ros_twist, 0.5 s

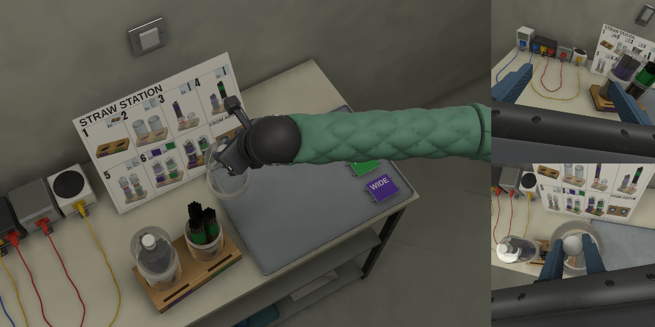R 877 -60 406, 57 15 -81, 27 -96 1, 26. L 656 419 244, 97 -19 -12, -18 -98 8, 110. Base. Camera 379 234 1407, 39 -27 -88, -59 -81 -2

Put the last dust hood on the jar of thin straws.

right_twist: {linear: {x: -0.024, y: 0.158, z: -0.058}, angular: {x: 0.00, y: -0.02, z: 0.10}}
right_gripper: {position: 0.015}
left_twist: {linear: {x: 0.000, y: 0.000, z: 0.000}, angular: {x: 0.00, y: 0.00, z: 0.00}}
left_gripper: {position: 0.110}
cmd_vel: {linear: {x: 0.000, y: 0.000}, angular: {z: 0.000}}
